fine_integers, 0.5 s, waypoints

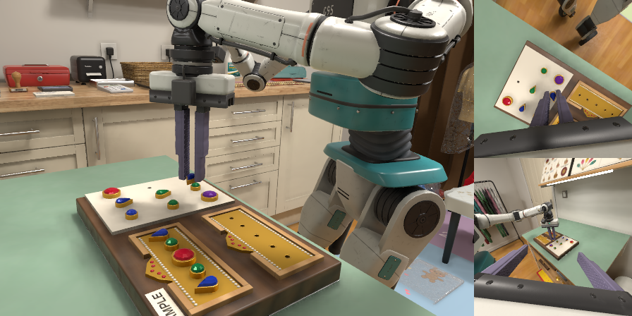R 412 -151 327, 22 90 -39, 89 -35 -30, 128. L 502 253 93, 1 0 -100, -87 48 -1, 17. Base. Camera 572 832 300, -24 -93 -29, -97 24 3
41178,-15145,32710,-18396,-10084,-9436,12800,50249,25264,9316,-15905,26986,-75,1685,0,0,0

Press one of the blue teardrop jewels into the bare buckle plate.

41167,-15134,32716,-18409,-10089,-9434,12800,44718,31736,8768,-6120,30837,34,41,-10,0,0
